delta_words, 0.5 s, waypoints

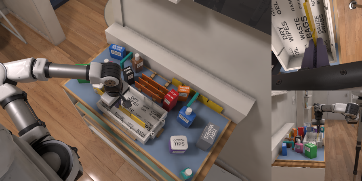R -99 775 389, 0 100 0, -63 0 -78, 3. Base. Camera 908, -2 86 51, 100 3 0

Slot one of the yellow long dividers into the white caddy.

R right 22 down 12 near 8 tipaway 0 close 2 B500500500
